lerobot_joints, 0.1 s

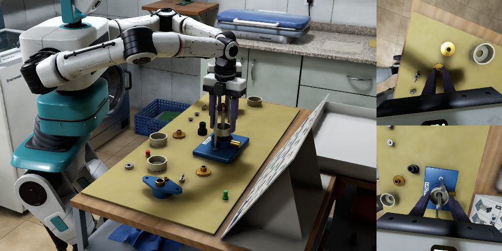R joints 111 7 -120 62 -58 78 -23, 561 -61 94, 0 0 -100, 93 -36 0, 59. L joints 96 44 -102 80 -84 83 -46, 543 287 32, 0 0 -100, 99 16 0, 17. Torso joints 319. Base. Camera 624 -1388 713, -12 90 -42, 99 13 1
{"right_j1.pos": 111.1, "right_j2.pos": 6.6, "right_j3.pos": -120.5, "right_j4.pos": 61.5, "right_j5.pos": -57.7, "right_j6.pos": 77.8, "right_j7.pos": -23.5, "right_grip.pos": 46, "left_j1.pos": 96.2, "left_j2.pos": 43.7, "left_j3.pos": -102.2, "left_j4.pos": 79.5, "left_j5.pos": -84.3, "left_j6.pos": 83.1, "left_j7.pos": -45.7, "left_grip.pos": 13, "t1.pos": 319.1, "forward.pos": 0.0, "left.pos": 0.0, "turn_left.pos": 0.0}

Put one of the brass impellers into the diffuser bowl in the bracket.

{"right_j1.pos": 109.8, "right_j2.pos": 6.8, "right_j3.pos": -120.9, "right_j4.pos": 62.2, "right_j5.pos": -58.6, "right_j6.pos": 76.0, "right_j7.pos": -23.0, "right_grip.pos": 38, "left_j1.pos": 96.2, "left_j2.pos": 43.7, "left_j3.pos": -102.2, "left_j4.pos": 79.5, "left_j5.pos": -84.2, "left_j6.pos": 83.1, "left_j7.pos": -45.7, "left_grip.pos": 0, "t1.pos": 319.2, "forward.pos": 0.0, "left.pos": 0.0, "turn_left.pos": 0.0}
